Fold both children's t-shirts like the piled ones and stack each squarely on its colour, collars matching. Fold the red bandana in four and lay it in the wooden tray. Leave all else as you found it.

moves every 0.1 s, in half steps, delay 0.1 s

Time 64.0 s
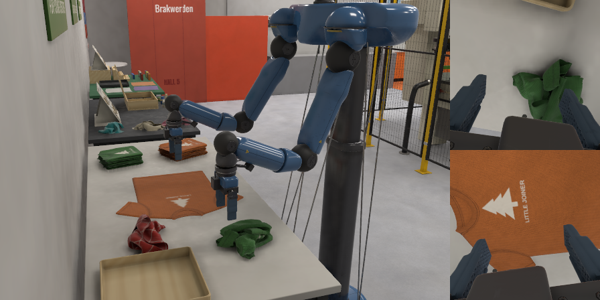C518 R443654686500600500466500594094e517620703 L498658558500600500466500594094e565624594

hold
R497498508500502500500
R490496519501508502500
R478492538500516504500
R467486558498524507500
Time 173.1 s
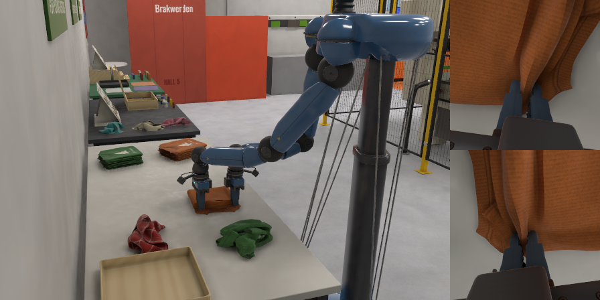C518 R507701663498600500467500595008e582639693 L471700655499600501533501406013e539623617

L501508497
hold
hold
R501502502 L500502500
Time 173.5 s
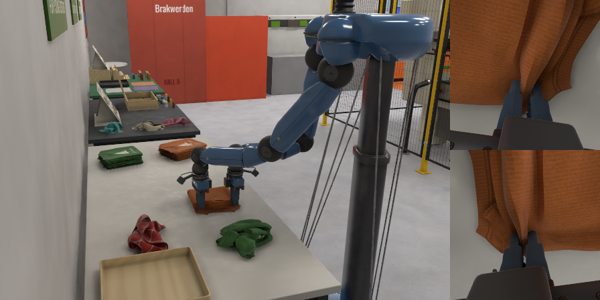C518 R507701664498600500467500595009e582639693 L471700655499600501533501406012e539623617

R501492504500500500500 L500494500
R500478504498500501500 L499480503
R500466504499500503500 L500468504
R500460506499500503500 L498460507
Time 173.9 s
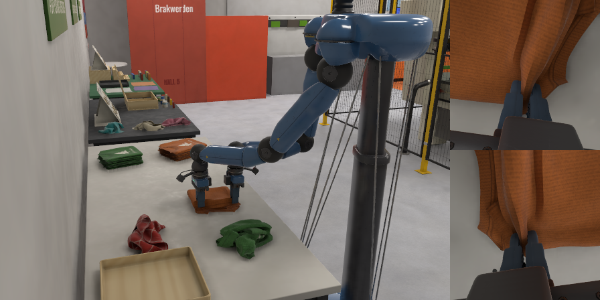C518 R507698664497600499467500595008e583639694 L471697655500600501533501406011e540623617

R500458506499500503500 L500458504
R500458506499500503500 L500458504497500499500
R500460506499500503500 L498462505
R498470505 L498470505
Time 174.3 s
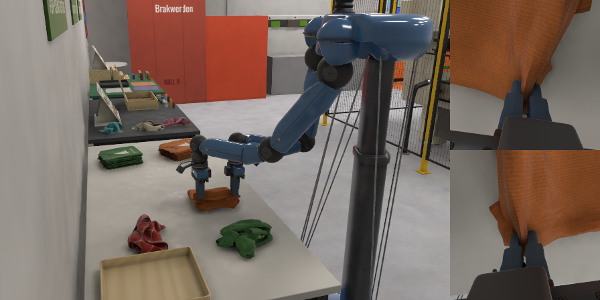C518 R507688665495600498467500594008e584639694 L471688656500600500533500406011e540623617

R499480503 L499480503
R500490500500500500500 L498490501
L500496500
hold
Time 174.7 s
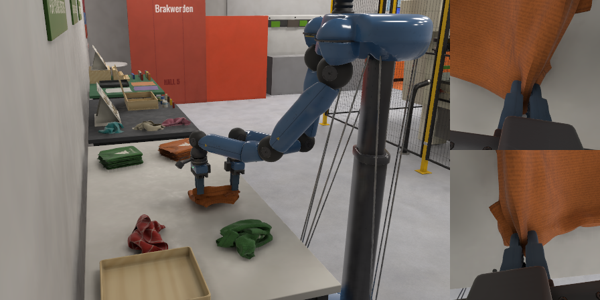C518 R507685666494600498467500594008e584639694 L470684657500600500533500406011e540623617

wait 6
R500498500 L500498500
R500492504 L498492505500502500500
R497482510499502503500 L495482510
R494470517500502504500 L494470517500502500500
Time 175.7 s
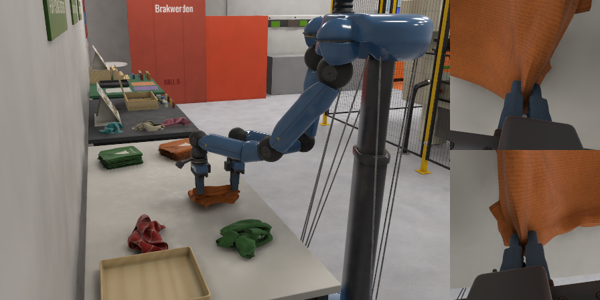C518 R507684666494600498467500594008e584639694 L470684657500600500532500405011e540623618

R494460524500502504500 L493460522
R493454526500502504500 L492456524500502500500
R492454524500504504500 L490454525501504502500
R490456525500504504500 L490454525
